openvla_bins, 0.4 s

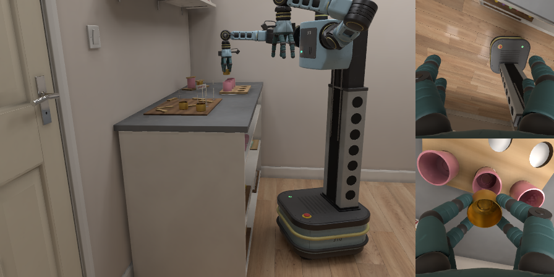R 125 -458 2360, 4 96 27, 14 26 -95, 30, tips 19 -23 131, 19 22 131, -19 24 131, -19 -23 131. L 309 -346 1462, 4 96 27, -14 -26 95, 112, tips 19 66 131, 19 -66 131, -19 -66 131, -19 66 131. Base. Camera 1171, -4 -96 -27

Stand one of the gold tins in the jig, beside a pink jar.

128 128 128 128 128 128 33 128 128 128 128 128 128 128 128 128 128 128 128 128 128 128 128 128 128 255 128 128 128 128 128 128 128 128 128 128 128 128 88 118 101
